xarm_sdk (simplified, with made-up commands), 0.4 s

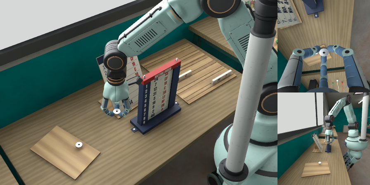R 322 360 206, 0 1 -100, -77 63 0, 21, tips 0 -18 146, 17 9 146, -15 9 146. Base. Camera -317 796 1036, 55 -47 -69, -62 -78 3
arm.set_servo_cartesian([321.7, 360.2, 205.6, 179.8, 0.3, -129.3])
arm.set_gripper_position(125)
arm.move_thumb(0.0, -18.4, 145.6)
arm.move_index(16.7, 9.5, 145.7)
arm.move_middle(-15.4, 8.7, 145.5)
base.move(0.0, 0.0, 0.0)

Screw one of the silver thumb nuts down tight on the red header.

arm.set_servo_cartesian([310.5, 287.7, 277.4, 179.7, -0.4, -120.5])
arm.set_gripper_position(36)
arm.move_thumb(0.0, -11.5, 143.1)
arm.move_index(7.1, 4.5, 141.4)
arm.move_middle(-6.0, 3.2, 141.6)
base.move(-0.1, 0.0, 0.0)
